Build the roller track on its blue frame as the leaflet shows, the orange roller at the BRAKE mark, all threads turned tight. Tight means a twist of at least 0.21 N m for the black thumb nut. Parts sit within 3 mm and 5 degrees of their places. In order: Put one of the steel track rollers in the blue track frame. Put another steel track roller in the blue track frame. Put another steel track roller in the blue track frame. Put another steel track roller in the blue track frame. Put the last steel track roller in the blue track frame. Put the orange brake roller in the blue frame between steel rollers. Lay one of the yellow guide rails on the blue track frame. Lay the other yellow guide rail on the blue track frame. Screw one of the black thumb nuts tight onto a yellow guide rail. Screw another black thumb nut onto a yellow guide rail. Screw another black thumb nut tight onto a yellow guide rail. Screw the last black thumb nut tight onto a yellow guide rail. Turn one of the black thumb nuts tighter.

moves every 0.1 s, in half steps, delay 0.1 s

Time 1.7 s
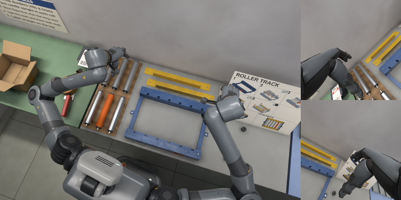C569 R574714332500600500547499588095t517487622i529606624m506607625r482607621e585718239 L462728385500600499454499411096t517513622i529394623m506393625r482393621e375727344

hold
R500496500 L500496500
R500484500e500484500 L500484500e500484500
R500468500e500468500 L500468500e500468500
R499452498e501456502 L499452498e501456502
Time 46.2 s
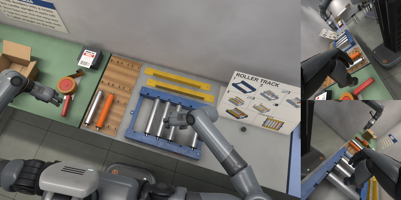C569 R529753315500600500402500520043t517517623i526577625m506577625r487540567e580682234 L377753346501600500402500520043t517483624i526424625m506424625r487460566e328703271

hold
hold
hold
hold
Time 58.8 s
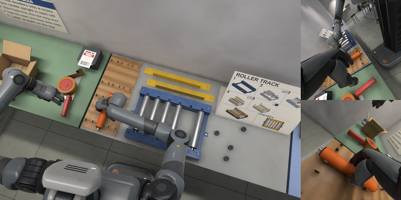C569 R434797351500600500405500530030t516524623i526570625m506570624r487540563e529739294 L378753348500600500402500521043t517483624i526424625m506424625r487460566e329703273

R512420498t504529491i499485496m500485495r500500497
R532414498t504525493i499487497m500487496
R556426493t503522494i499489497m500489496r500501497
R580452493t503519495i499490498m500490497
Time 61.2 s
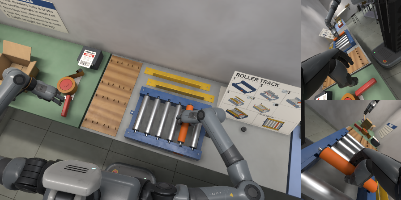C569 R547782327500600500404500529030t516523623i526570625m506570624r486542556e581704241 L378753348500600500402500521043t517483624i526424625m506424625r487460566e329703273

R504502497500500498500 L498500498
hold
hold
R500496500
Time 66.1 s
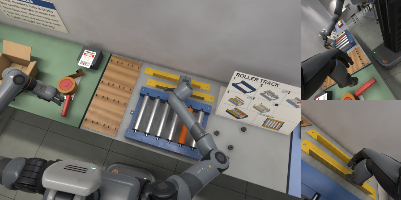C569 R543785381501600500528500596023t517527623i525567625m506567624r487540567e564730271 L378753348500600500402500521043t517483624i526424625m506424625r487460566e329703273

R502502500
R502508500
R502516500500502502500 L500500500
R502528498
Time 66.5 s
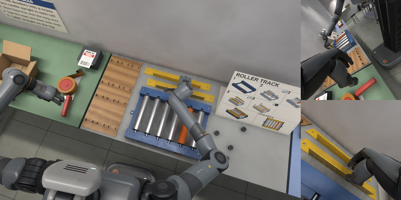C569 R544786381501600500528500596023t517527623i525567625m506567624r487540567e564730271 L378753348500600500402500521043t517483624i526424625m506424625r487460566e329703273

R502536498t500503500i500497500m500498500
R500538500t500505500i500495500m500496500
R498530502t500505500i500495500m500496500
R500522500t500505500i499495500m500495500
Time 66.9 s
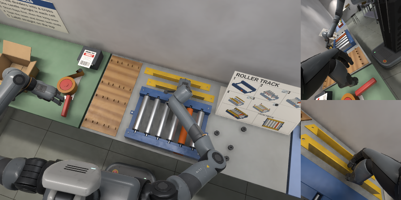C569 R544794381500600500529500596017t517530624i525564625m506564624r487540567e562733271 L378753348500600500402500521043t517483624i526424625m506424625r487460566e329703273

R500512498t500504500i499495500m500495500
R500506498t500504500i499495500m500495500
Rt500504500i499494500m500495500
Rt500504500i499494500m500495500
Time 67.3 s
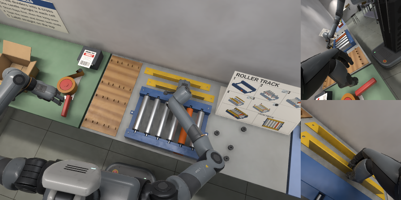C569 R544796381500600500529500596006t517535624i524558625m506558624r487540567e561735271 L378753348500600500402500521043t517483624i526424625m506424625r487460566e329703273

Rt500499500i499494500m500495500
Rt500499500m500495500
Rt501512496i499494497m500496498r500500499
R502500500500502500500t503526490i499489494m500492494r500500497
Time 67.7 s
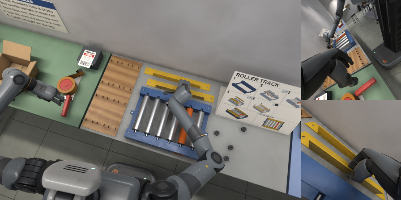C569 R544796381500600500529500596001t517534624i524553625m506553625r487540567e561735271 L378753348500600500402500521043t517483624i526424625m506424625r487460566e329703273

Rt505535483i499485492m500488492
R500492500t505532484i499484492r500500497
R500480500t505530485i499483492r500500497e510486500
R498458500m500486492r500500497
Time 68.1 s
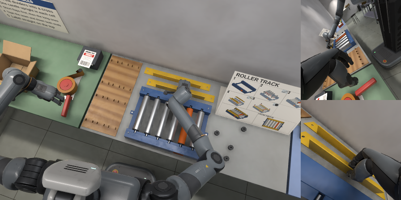C569 R544796381500600500530500595000t516539623i524553625m506554624r487540563e561735271 L378753348500600500402500521043t517483624i526424625m506424625r487460566e329703273

R496432501r500500497
R485416497
R472416493500498500500r500501497
R455434486500496500500
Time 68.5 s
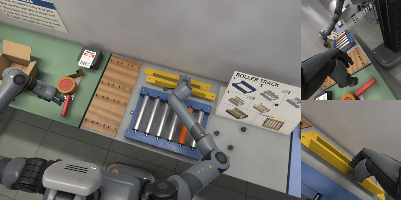C569 R542782380500600500530500595000t516539623i524554625m506554624r487540560e564730271 L378753348500600500402500521043t517483624i526424625m506424625r487460566e329703273

R443456478500496500500
R448480463500496500500t505529486i499482492r500501499
R470492449500496500500e517496472
R494496440500496500500
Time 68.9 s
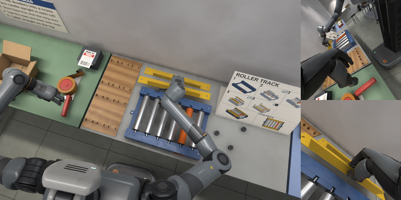C569 R531774374500600500527499596000t516539623i524554625m506554624r487542557e566729270 L378753348500600500402500521043t517483624i526424625m506424625r487460566e329703273

R515500438
R519502450498498500500
R514504467
R507504482
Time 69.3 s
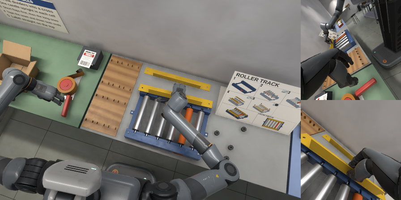C569 R534774363501600500525500597000t516539623i524554625m506554624r487542557e571727260 L378753347500600500402500521043t517483624i526424625m506424625r487460566e329703273

R501502496500498500500
hold
R500498500
hold
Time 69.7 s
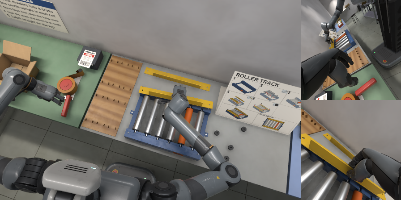C569 R534775362501600500524500597000t516539623i524554625m506554624r487542557e572726258 L378753348500600500402500521043t517483624i526424625m506424625r487460566e329703273

hold
hold
R500502498500504500500
R501504496500508502500
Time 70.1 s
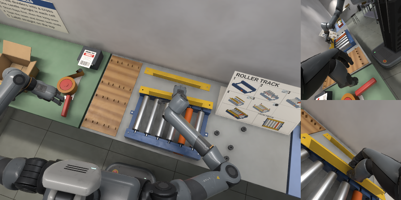C569 R534775362501600500524500597000t516539623i524554625m506554624r487542557e572726258 L378753348500600500402500521043t517483624i526424625m506424625r487460566e329703273

R501504496500508502500
R501502496502508502500
hold
R500500498500502500500
